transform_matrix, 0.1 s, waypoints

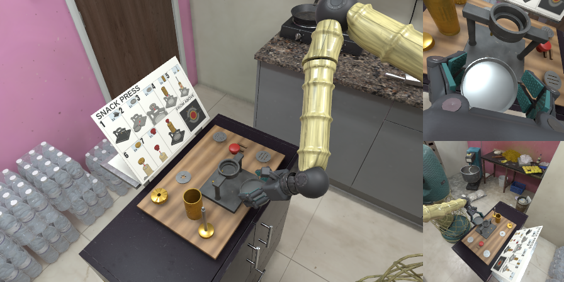R 650 -200 101, 67 -27 -69, -37 -93 -1, 99. Camera 612 356 901, 20 -66 -72, -97 -23 -5
matrix: 0.637 -0.372 0.675 0.650 -0.260 -0.928 -0.267 -0.200 0.726 -0.005 -0.688 0.101; gripper: 0.099

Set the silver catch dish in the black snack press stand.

matrix: 0.637 -0.372 0.674 0.660 -0.260 -0.928 -0.267 -0.205 0.725 -0.005 -0.688 0.097; gripper: 0.084
